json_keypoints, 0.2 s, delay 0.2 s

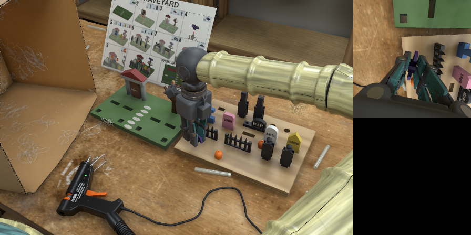R 677 -220 73, 0 0 -100, 73 -69 0, 17. Base. Camera -54 -280 782, 74 11 -66, 11 -99 -4
{"arm": {"points": [677.1, -220.6, 193.5, 663.9, -207.5, 73.5, 690.8, -233.1, 73.5]}, "base": [0.0, 0.0, 0.000]}

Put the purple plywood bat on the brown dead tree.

{"arm": {"points": [714.4, -203.0, 253.9, 702.4, -193.6, 133.9, 725.4, -212.7, 133.9]}}
